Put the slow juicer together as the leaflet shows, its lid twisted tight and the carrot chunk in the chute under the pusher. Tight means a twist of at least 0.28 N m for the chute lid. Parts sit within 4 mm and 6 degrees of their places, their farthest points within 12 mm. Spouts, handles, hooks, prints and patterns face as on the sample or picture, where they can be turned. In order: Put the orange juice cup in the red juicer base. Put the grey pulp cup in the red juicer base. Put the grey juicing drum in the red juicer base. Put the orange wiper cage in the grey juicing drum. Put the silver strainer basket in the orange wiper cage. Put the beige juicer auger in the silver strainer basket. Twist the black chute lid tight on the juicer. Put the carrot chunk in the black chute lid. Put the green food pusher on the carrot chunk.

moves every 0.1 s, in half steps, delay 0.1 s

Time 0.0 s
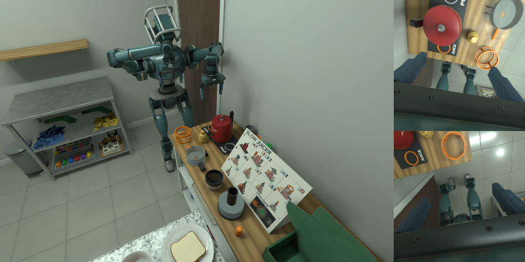C541 R456640521500600500410500457110e382597521 L515651502500600500409500458110e528608576

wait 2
B500497501
B500494502
B501491504
B501489505
B501486505
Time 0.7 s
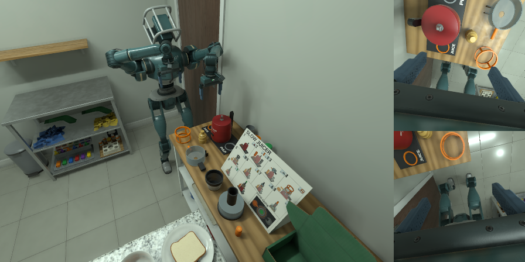C541 R455640520500600500410500456110e381597520 L514651502500600500410500457110e526608575

B501484506
B502481507
B502479509
B502477510
B502475510
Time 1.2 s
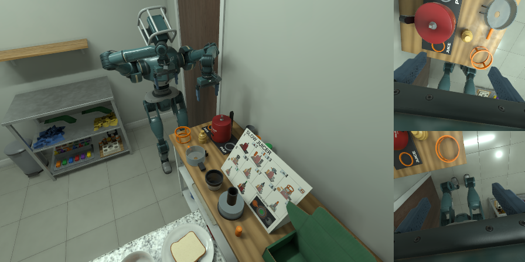C541 R449640515500600500411500454110e376597514 L508651499500600500411500454110e519608573

B503472511
B503470512
B503468512
B503467513
B503466514
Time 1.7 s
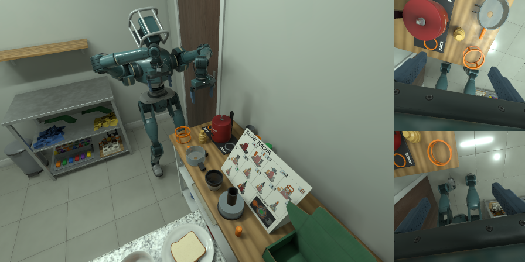C541 R440640507500600500414500450110e367597503 L500651494500600500413500451110e508608569

B503465514
B504463514
B504462515
B504461516
B503461516
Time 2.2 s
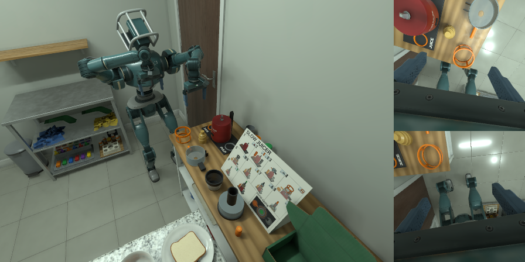C541 R429640497500600500416500445110e357597490 L490651487500600500416500446110e494608562

B503461516
B504461515
B504460515
B504460516
B504461516
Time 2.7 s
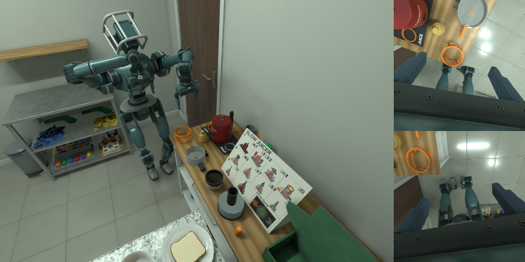C541 R418640486500600500420500440110e347597474 L479651479500600500419500441110e479608555

B504461515
B503462515
B503463515
B503465514
B503466513
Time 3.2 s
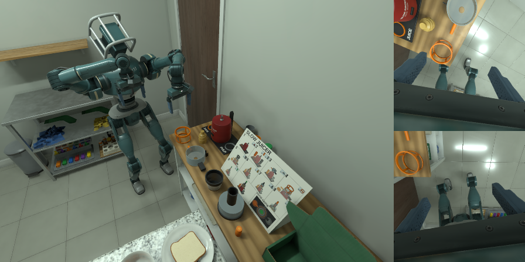C541 R408640475500600500424500436110e337597458 L470651471500600500423500436110e465608547

B503467513
B503469513
B503471512
B503472511
B502474510
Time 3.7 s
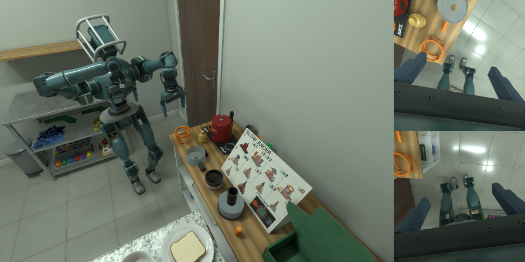C541 R401640465500600500427500432110e331597445 L462651464500600500426500433110e454608539

B502477509
B502479508
B502481508
B501484507
B501487505
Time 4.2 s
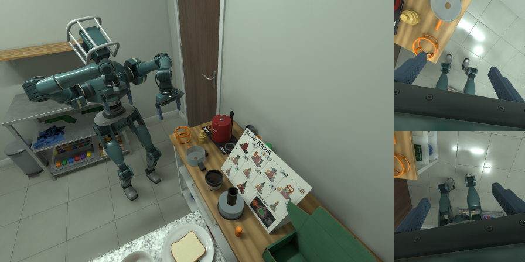C541 R396640457500600500429500430110e326597435 L457651459500600500428500430110e446608533

B501490504
B501492503
B500494502
hold
B502499501
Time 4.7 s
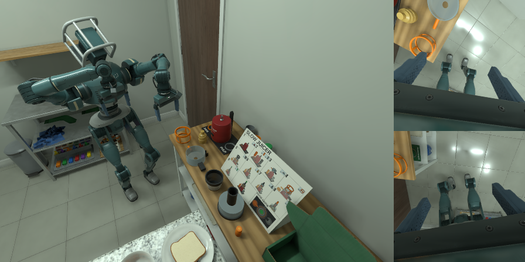C541 R394640455500600500430500429110e324597430 L455651457500600500429500429110e443608531

B508497503
B514493507
B521489510
B528485512
B534482515
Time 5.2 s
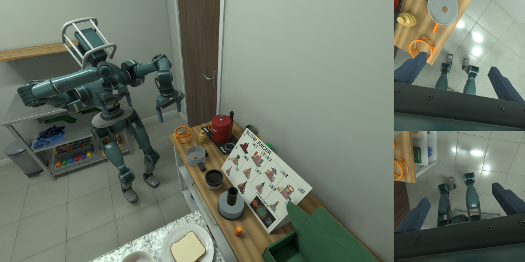C541 R398640449500600499431500427110e328597424 L460651453500600500431500428110e445608527

B540480518
B545478520
B549476521
B553473523
B557472525
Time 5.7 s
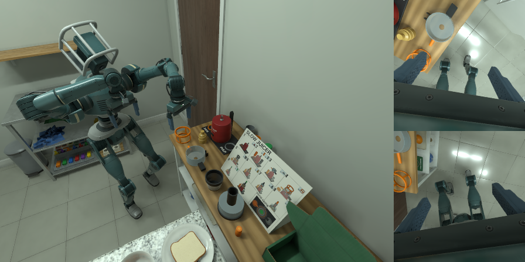C541 R414640428500600500437500422110e345597400 L475651437500600500436500423110e454608511

B560470527
B562470528
B564469529
B564469528
B564468528
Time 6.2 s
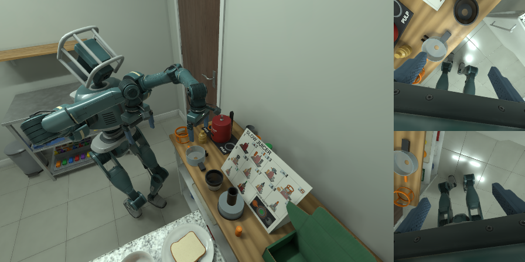C541 R439640402500600500445500416110e372597368 L499651417500600500445500417110e470608489

B563469528
B562470528
B559471526
B556472525
B552474523
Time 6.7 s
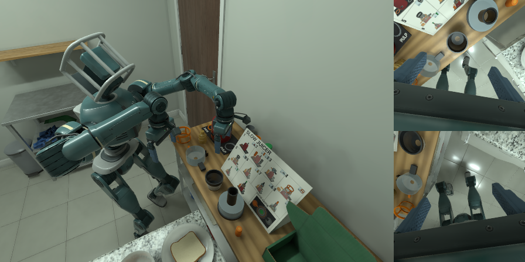C541 R466640378500600500454500411110e404597337 L524651399500600500453500411110e488608467

B548476521
B544478519
B538481517
B532484515
B526487512
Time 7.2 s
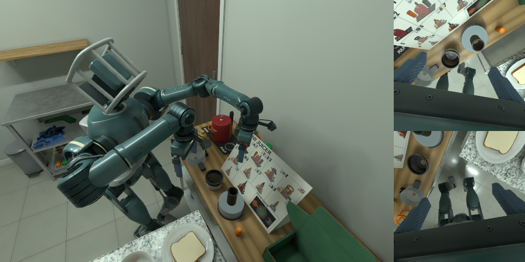C541 R487640363500600500461500408110e429597316 L544651388500600500460500408110e503608452

B519490509
B513493506
hold
hold
hold
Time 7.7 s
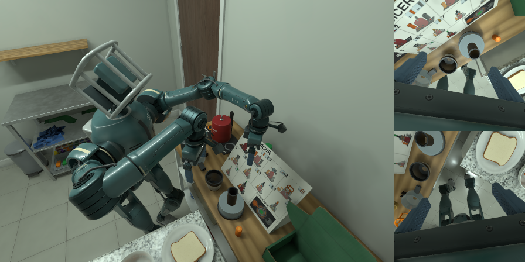C541 R494640358500600500463500407110e440597308 L550651385500600500462500407110e509608447

hold
hold
hold
hold
hold
E512498
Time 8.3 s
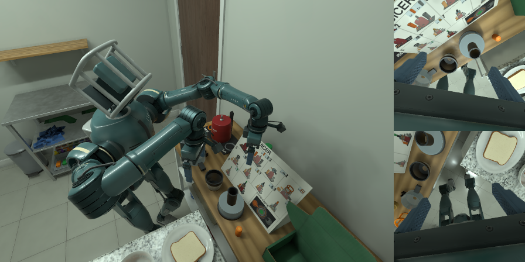C541 R494640359500600500463500407110e439597309 L549651385500600500462500407110e509608448

E539494
E570489
E593486
E596485
E578488
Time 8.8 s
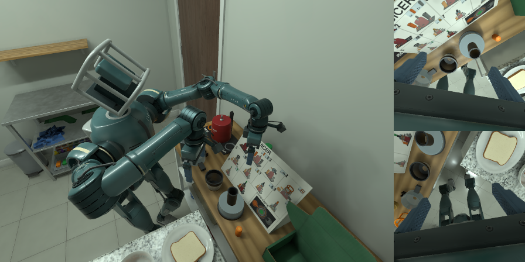C541 R494640359500600500463500407110e439597309 L550651385500600500462500407110e509608448

hold
hold
hold
hold
hold
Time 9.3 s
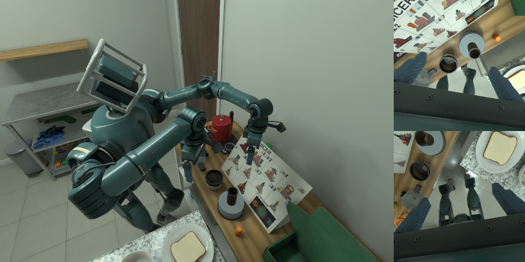C541 R494640358500600500463500407110e439597309 L550651385500600500462500407110e509608448

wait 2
R486500482500504500500 L510504525500496500500
R471500461500508500500 L519510553499492498474
R457498443500512500500 L531514585499488496500
R450498433500516500500 L540518606499484496500
R450498431500516500500e433512457 L543520617499482498500
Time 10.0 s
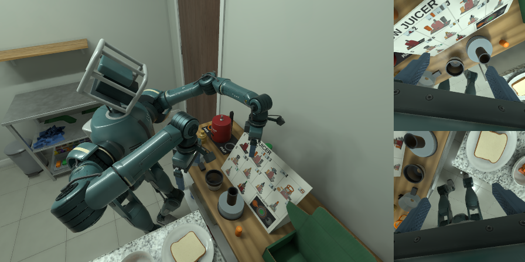C541 R487640349500600500457500410110e433599303 L555653399503600500469501405095e511608458

R453500438500514500500 L543520619499480498500
R463500453499510502500 L543520619499480496500e494508585
R476500467 L545522620499482496500e489510580
R488500482 L545522618499482496500
L545522620501482496500
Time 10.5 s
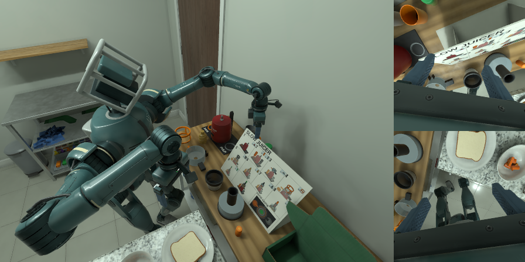C541 R477640336500600500449500414110e419603294 L567659431506600499486500401084e510611483

R500498500498502499500 L543528617502482494500
L542540613502482494500
R500500500500500500500 L537560603501482496500
L532580587501482496500
L527600569502482494500e495534528
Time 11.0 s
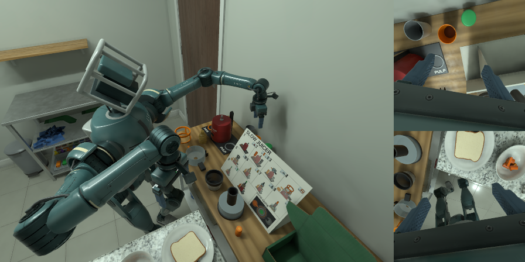C541 R477639336500600499448500415110e418603293 L578671461510599500504500400084e508618498

L519610551500482494500
L510608532499484496500
L506598518501484496500
L502574507501490496500
L501550502501494498500
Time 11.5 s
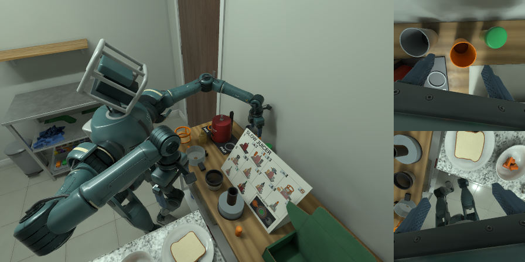C541 R477639336500600500448500414110e418603293 L582699471514599503519500402084e508629502

L500524500
hold
hold
hold
L506510493
L510522486
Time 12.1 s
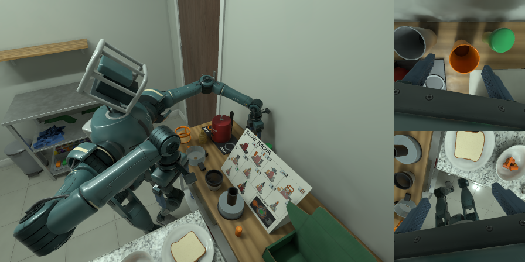C541 R477639336500600500448500414110e418603293 L582703471514599503521500402084e508632502

L508528486
L503528495
L502526499
L504526501
L504528501
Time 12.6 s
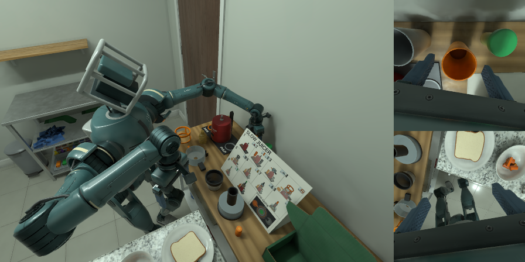C541 R477639336500600500448500414110e418603293 L584710469514599503521500402084e510635498

L502526501
L500514500
L500504500
hold
L500500500500500500469
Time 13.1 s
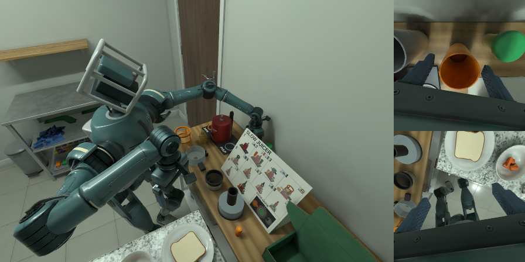C541 R477639336500600500448500414110e418603293 L584715469514599503521500402084e511638497

hold
hold
hold
hold
hold
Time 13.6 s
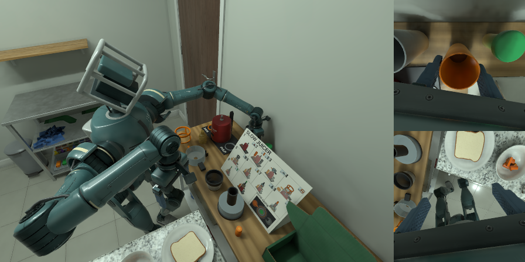C541 R477639336500600500448500414110e418603293 L584715469514599503521500402059e511638497

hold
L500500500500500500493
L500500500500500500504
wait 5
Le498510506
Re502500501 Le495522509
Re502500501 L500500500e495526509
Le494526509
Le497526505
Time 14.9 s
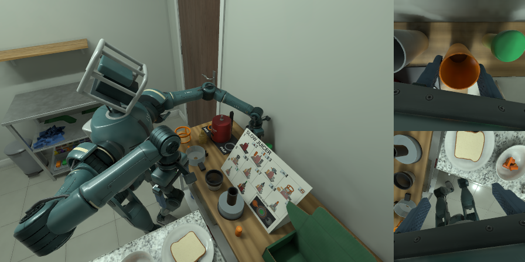C541 R477639336500600500448500414110e418603293 L584715469514599503521500402059e510641499

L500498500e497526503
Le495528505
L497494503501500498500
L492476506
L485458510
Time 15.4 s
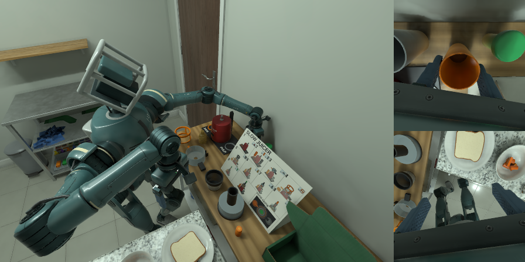C541 R477640336500600500448500415110e418604293 L584715469515599503521500402059e509648500

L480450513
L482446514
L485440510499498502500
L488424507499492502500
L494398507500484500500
